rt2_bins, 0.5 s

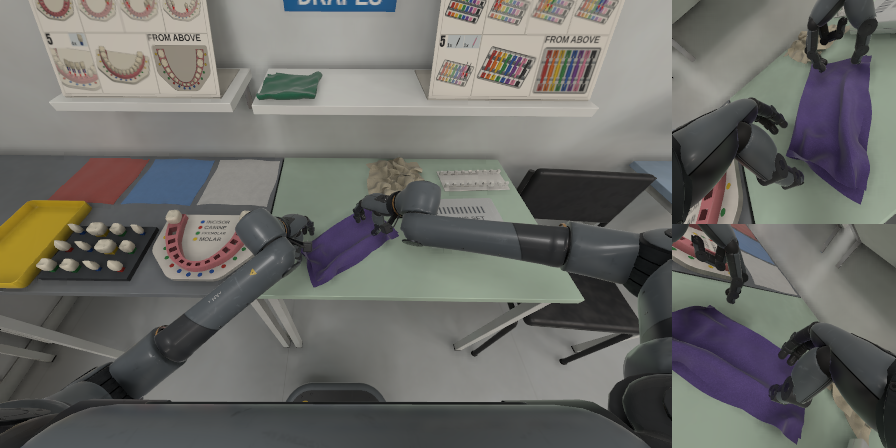R 565 -91 854, 2 8 -100, 80 60 6, 43, tips 16 17 123, 26 76 124, 6 76 125, -13 40 67. L 499 91 850, -2 -9 -100, -98 20 0, 72, tips 17 -4 124, 28 -92 125, 6 -93 125, -13 -40 66. Base. Head 0 52. Camera 125 0 1421, 61 0 -79, 0 -100 0

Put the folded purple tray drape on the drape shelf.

0 111 121 133 137 129 65 137 128 128 128 128 128 128 128 129 128 128 128 128 141 126 130 121 130 87 81 128 124 128 128 132 128 128 132 128 128 128 128 128 128 128 128 128
